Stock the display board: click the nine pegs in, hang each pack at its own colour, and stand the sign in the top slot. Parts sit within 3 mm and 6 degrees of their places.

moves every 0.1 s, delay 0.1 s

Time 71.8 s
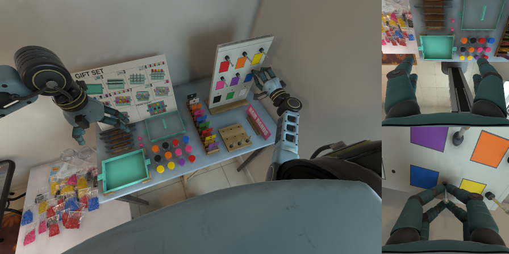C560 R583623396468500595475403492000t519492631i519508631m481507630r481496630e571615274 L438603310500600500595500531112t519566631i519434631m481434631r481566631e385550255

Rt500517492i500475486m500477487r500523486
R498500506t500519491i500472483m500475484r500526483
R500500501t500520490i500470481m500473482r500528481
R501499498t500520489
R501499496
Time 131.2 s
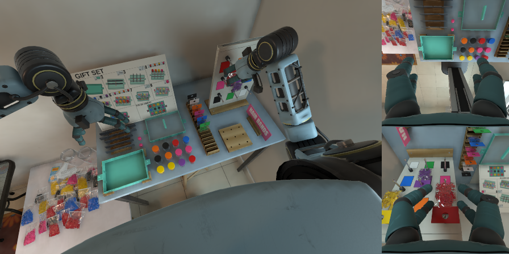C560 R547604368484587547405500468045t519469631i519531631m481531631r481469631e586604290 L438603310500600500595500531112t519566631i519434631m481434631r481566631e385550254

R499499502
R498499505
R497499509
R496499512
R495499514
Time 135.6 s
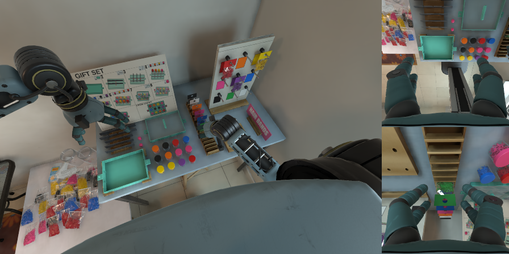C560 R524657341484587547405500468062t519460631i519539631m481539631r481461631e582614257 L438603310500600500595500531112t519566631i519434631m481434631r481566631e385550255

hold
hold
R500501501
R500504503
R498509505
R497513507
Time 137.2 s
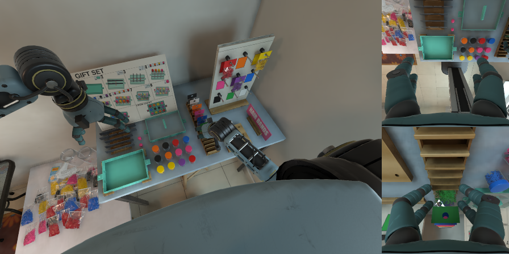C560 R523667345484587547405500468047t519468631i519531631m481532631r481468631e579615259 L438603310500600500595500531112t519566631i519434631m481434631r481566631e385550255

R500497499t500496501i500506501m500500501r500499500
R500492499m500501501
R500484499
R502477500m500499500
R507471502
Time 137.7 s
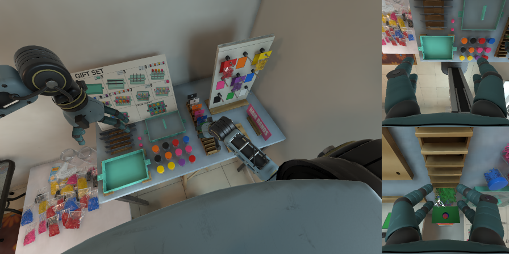C560 R523665345484587547405500468042t519470631i519528631m481532632r481468631e580615259 L438603310500600500595500531112t519566631i519434631m481434631r481566631e385550255

R515470506r500501500
R531475513i500501500m500498499e516493506
R546484521r500502500e522490506
R558494528m500498499e527487508
R564501533e528485512
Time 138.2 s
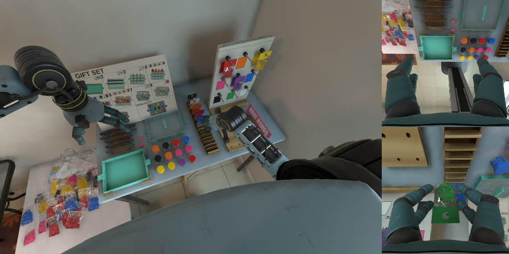C560 R532654349484587547405500468045t519469631i519531631m481532631r481468631e586612261 L438603310500600500595500531112t519566631i519434631m481434631r481566631e385550255

R565505538m500498500e525485516
R562506541e519486521
R552505541m500497500r500503500e511489525
R541504538
R526503529
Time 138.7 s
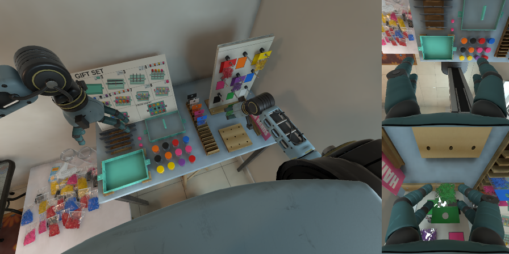C560 R559656365484587547405500468045t519469631i519531631m481532631r481468631e596606268 L438603310500600500595500531112t519566631i519434631m481434631r481566631e385550255

R514502520
hold
R501499503r500503500
Rm500497500
Rr500504499
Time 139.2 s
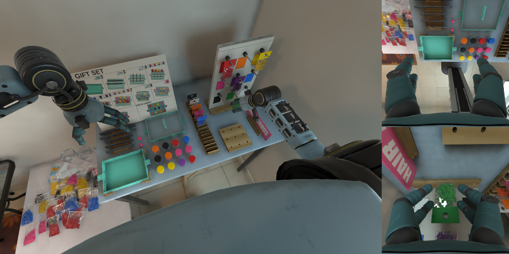C560 R566657374484587547405500468045t519469631i519531631m481532631r481468631e596605274 L438603310500600500595500531112t519566631i519434631m481434631r481566631e385550254

hold
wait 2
R499499499m500496500
Rm500496499
R499500499
hold
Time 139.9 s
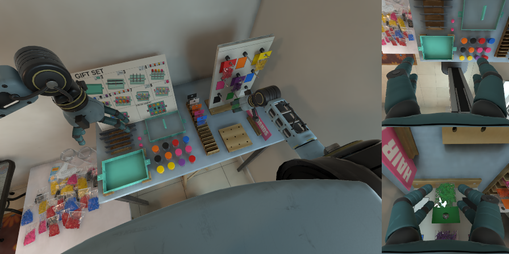C560 R566657374484587547405500468045t519469631i519531631m481532631r481469631e596605274 L438603310500600500595500531112t519566631i519434631m481434631r481566631e385550255

Rm500496499
hold
hold
R499499501m500496500r500504500
R498498503
R497498507
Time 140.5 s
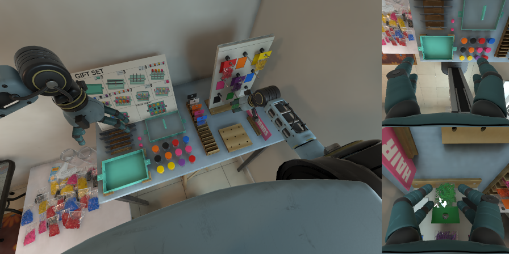C560 R565657375484587547405500468045t519469631i519531631m481531631r481468631e596605275 L438603310500600500595500531112t519566631i519434631m481434631r481566631e385550255

R496498511
R495499514m500495500
R494499515
R494500514
R495501511
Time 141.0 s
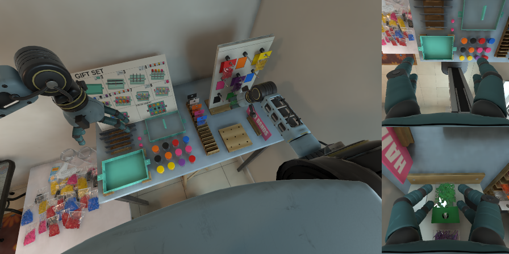C560 R564657380484587547405500468045t519469631i519531631m481531632r481468631e593605280 L438603310500600500595500531112t519566631i519434631m481434631r481566631e385550254

R497501507
R499501503t500494500i500506500m500501499r500499499
Rm500502499r500498499
Rm500503499r500498500
Ri500502500m500503500r500497500
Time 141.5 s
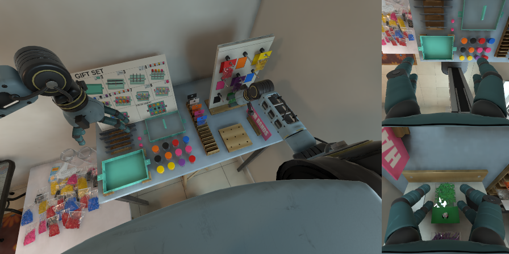C560 R562657383484587547405500468055t519464631i519535631m481533631r481467631e591605283 L438603310500600500595500531112t519566631i519434631m481434631r481566631e385550254

Rm500503500
Rm500503500
Rr500498500
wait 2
R501499495
R502499489
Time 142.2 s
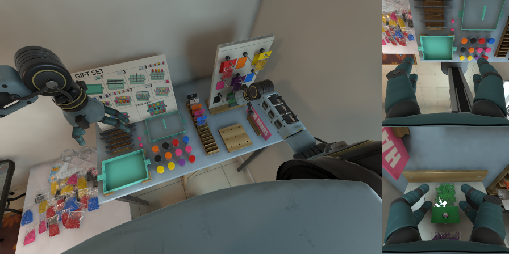C560 R563657383484587547405500468056t519463631i519536631m481536631r481464631e591605283 L438603310500600500595500531112t519566631i519434631m481434631r481566631e385550254

R501498479
R496497469
R483494460e505506471
R467491455t500497500i500503500m500503500r500497500e499509470
R452490454e491512474
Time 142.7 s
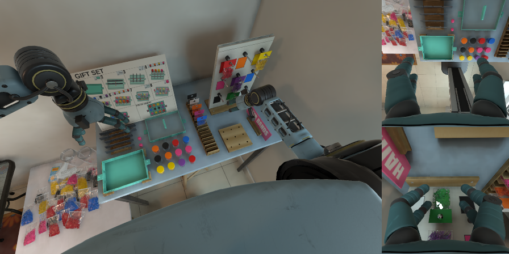C560 R561657373484587547405500468057t519463631i519536631m481536631r481464631e594605275 L438603310500600500595500531112t519566631i519434631m481434631r481566631e385550254

R441490456i500503500e483513480
R435493460e476515486
R433497464e470516491
R439503471e469515495
R448508479e470512498
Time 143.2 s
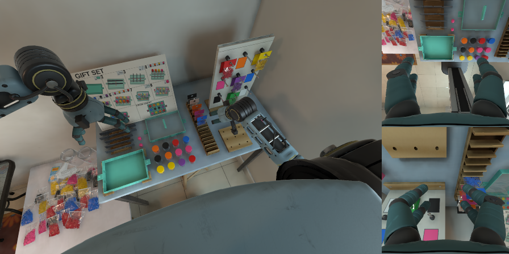C560 R536653355485587547405501469062t519461631i519539631m481539631r481461631e587611266 L438603310500600500595500531112t519566631i519434631m481434631r481566631e385550255

R464511488
R478510494
R491507498
R497503499
hold
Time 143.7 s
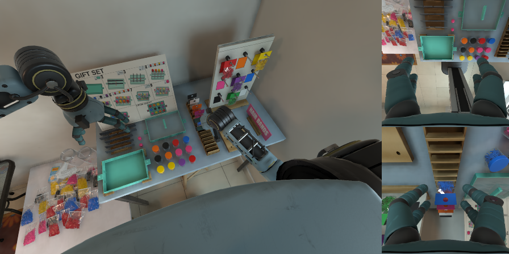C560 R521657350485587547405500469062t519461631i519539631m481539631r481461631e578615265 L438603310500600500595500531112t519566631i519434631m481434631r481566631e385550255

hold
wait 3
R502500499
hold
hold
hold
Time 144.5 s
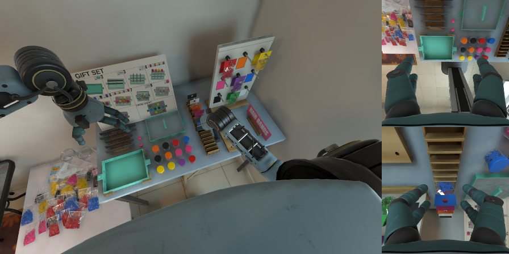C560 R521658350484587547405500468062t519461631i519539631m481539631r481461631e578615265 L438603310500600500595500531112t519566631i519434631m481434631r481566631e385550255

R500501501
R499504503
R497508507
R497512509
R497516508
R498518505
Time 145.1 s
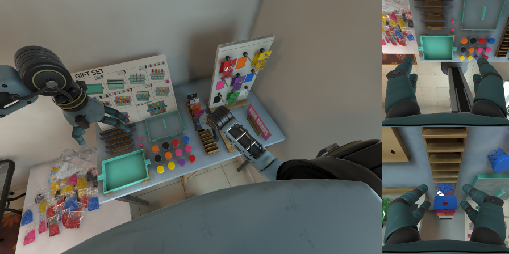C560 R520660353484587547405500468062t519461631i519539631m481539631r481461631e577615267 L438603310500600500595500531112t519566631i519434631m481434631r481566631e385550255

R499515503
R500511501t500505500i500495500m500495500r500505500
R501507499
R501504499t500505500i500495500m500495500r500505500
Rt500505500i500495500m500495500r500505500
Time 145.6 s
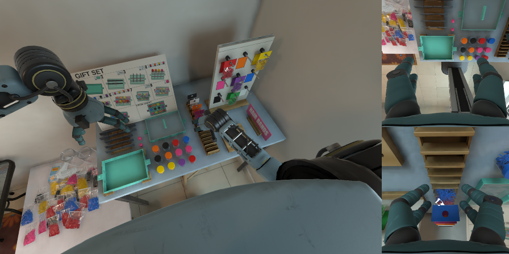C560 R520667354484587547405500468056t519464631i519536631m481536631r481464631e576615268 L438603310500600500595500531112t519566631i519434631m481434631r481566631e385550255

Rt500505499i500492499m500492499r500508499
Rt500518496i500473493m500473493r500527493
R500499499t500506499i500491499m500491499r500509499
R500496499t500496501i500506501m500501500r500499500
R500491499m500501501r500499501
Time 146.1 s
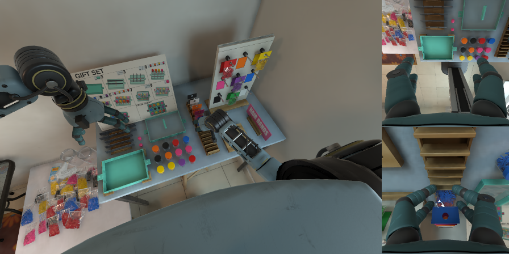C560 R520667354484587547405500468023t519478629i519518628m481530630r481470631e576615268 L438603310500600500595500531112t519566631i519434631m481434631r481566631e385550255

R501483499
R502474500
R509467502
R518462505r500502500e511496505
R535462511e519493505
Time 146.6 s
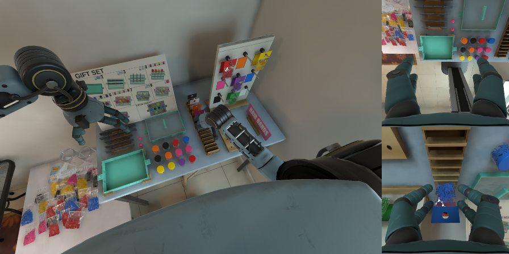C560 R521659354484587547405500468045t519469631i519531631m481532631r481468632e577615268 L438603310500600500595500531112t519566631i519434631m481434631r481566631e385550255

R551465516m500498500e527489506
R564469521e534484506
R571472524r500502499e535482507
R573474526e533480507
R573475527m500497499e530480508
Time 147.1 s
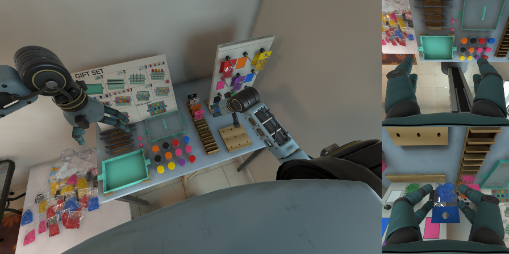C560 R539645360484587547405500468045t519469631i519531631m481532632r481468632e589610270 L438603310500600500595500531112t519566631i519434631m481434631r481566631e385550255

R573476527r500502499e526480510
R571476528e522480513
R564478528r500503499e517482517
R553482527r500503500
R537487521
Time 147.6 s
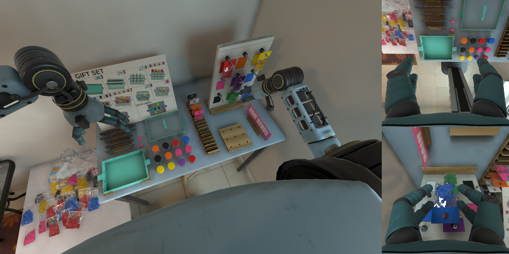C560 R574634374484587547405499468045t519469631i519531631m481531631r481468631e600601275 L438603310500600500595500531112t519566631i519434631m481434631r481566631e385550255

R522491514m500497500r500503500
R510495507r500504500
hold
hold
hold
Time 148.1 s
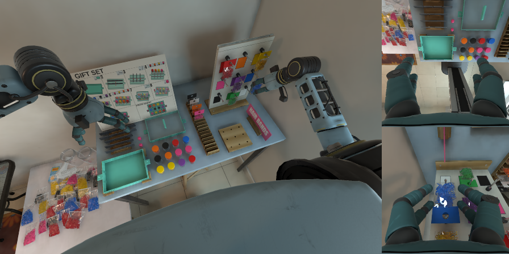C560 R584631380484587547405500468045t519469631i519531631m481532631r481469631e603597279 L438603310500600500595500531112t519566631i519434631m481434631r481566631e385550254

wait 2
R498499498m500496499
hold
Rr500504500
hold
Rm500496500
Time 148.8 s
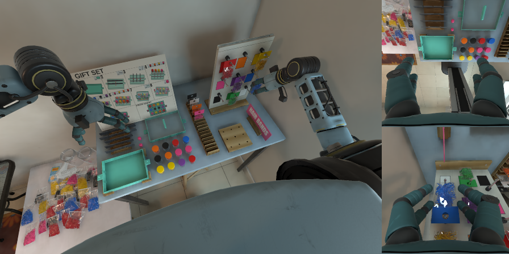C560 R584630380484587547405500468045t519469631i519531631m481531631r481468631e603597279 L438603310500600500595500531112t519566631i519434631m481434631r481566631e385550255

hold
R500499500
R499499501
R498499504
R497499507
R496499511
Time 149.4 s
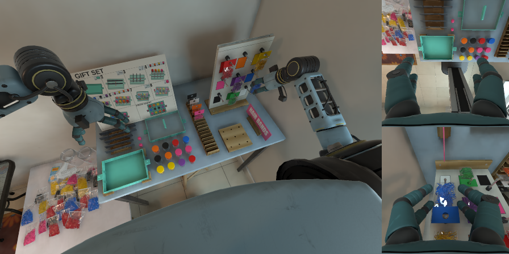C560 R584630381484587547405500468045t519469631i519531631m481531631r481469631e602597280 L438603310500600500595500531112t519566631i519434631m481434631r481566631e385550255

R495499514
R494499515
R494499514m500495499
R494500512
R496501508
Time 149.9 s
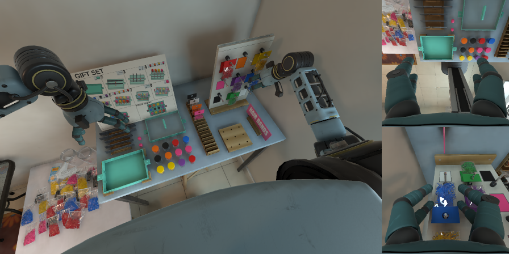C560 R582631387484587547405500468045t519469631i519531631m481531631r481469631e600596286 L438603310500600500595500531112t519566631i519434631m481434631r481566631e385550254

R498501503t500494500i500506500m500501500r500499499
Rm500502500r500498499
Rm500503500r500498499
Rm500503500r500498500
Rm500504500r500497500
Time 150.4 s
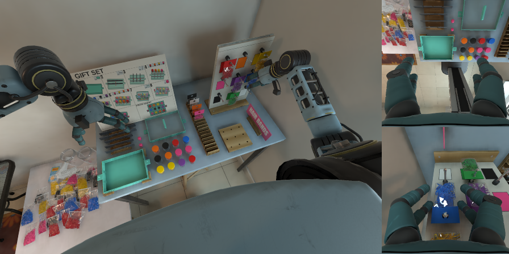C560 R581631389484587547405500468055t519464631i519536631m481533631r481467631e599596288 L438603310500600500595500531112t519566631i519434631m481434631r481566631e385550254

hold
hold
hold
R501499495
R502499490
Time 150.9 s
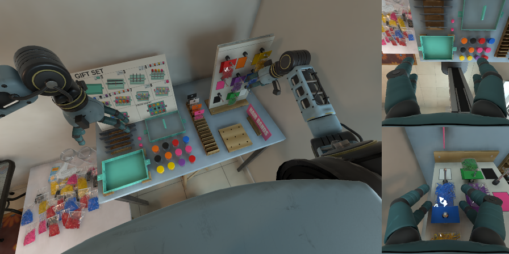C560 R581631389484587547405500468056t519464631i519536631m481536631r481464631e599596288 L438603310500600500595500531112t519566631i519434631m481434631r481566631e385550254

R500500481
R496502473
R483507467
R469511464e496514474
R453515465e489517478
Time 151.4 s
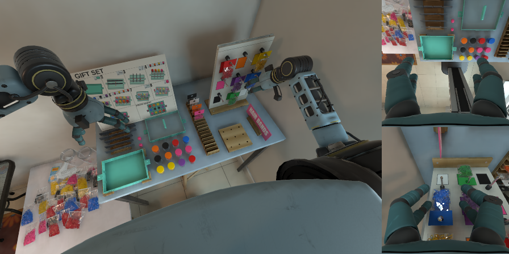C560 R579632381484587548405500468056t519464631i519536631m481536631r481464631e601598281 L438603310500600500595500531112t519566631i519434631m481434631r481566631e385550254

R442518467e484518483
R436520470e480518488
R433521473t500497500i500503500m500503500r500496500e476519492
R432521475e472519496
R432522477e468518498
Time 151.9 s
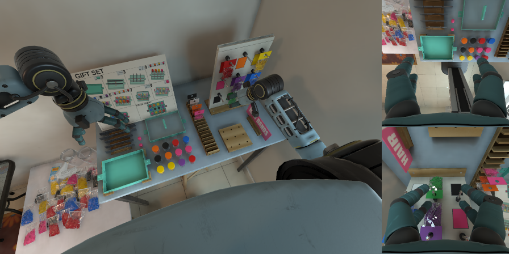C560 R555641368485587547405501469058t519463631i519537631m481537631r481463631e595606273 L438603310500600500595500531112t519566631i519434631m481434631r481566631e385550255

R434524479e465517500
R436526482e464516501
R443526487e466513502
R453524491e470510503
R469519495e478506502
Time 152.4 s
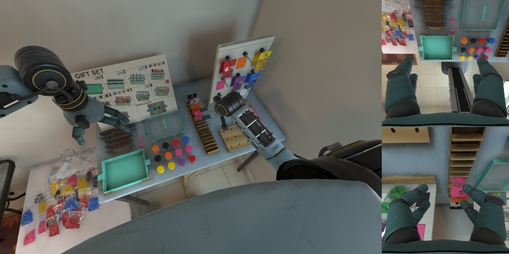C560 R529650360485587547405501469062t519461631i519539631m481539631r481460631e580613273 L438603310500600500595500531112t519566631i519434631m481434631r481566631e385550255

R482513498
R493507499
R498503499
hold
hold
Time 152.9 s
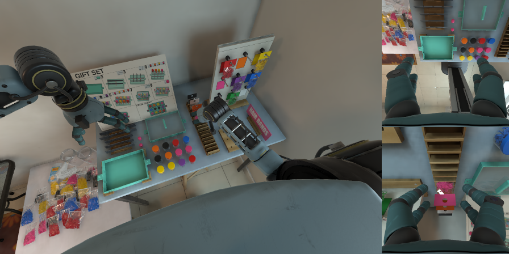C560 R518657359484587547405500468062t519461631i519539631m481539631r481460631e574615273 L438603310500600500595500531112t519566631i519434631m481434631r481566631e385550255

hold
hold
hold
R502499500
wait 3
R500502501
R499504503
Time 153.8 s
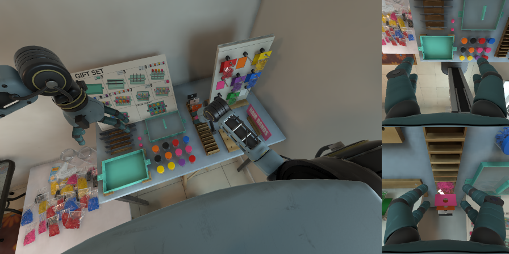C560 R518657359484587547405500468062t519461631i519539631m481539631r481460631e574615273 L438603310500600500595500531112t519566631i519434631m481434631r481566631e385550255

R498509506
R497513508
R497516507
R498517505
R499515502
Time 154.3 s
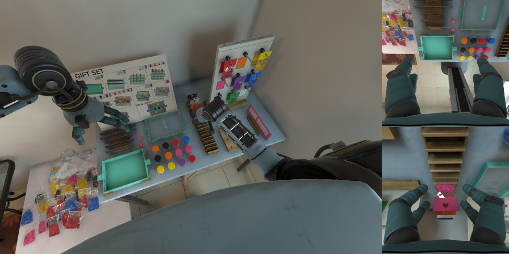C560 R517662362484587547405500468062t519461631i519539631m481539631r481460631e572615275 L438603310500600500595500531112t519566631i519434631m481434631r481566631e385550255

R500511500t500505500i500495500m500495500r500505500
R500507499
R500504499t500505500i500495500m500495500r500505500
Rt500505500i500495500m500495500r500505500
Rt500505500i500493500m500493500r500507500
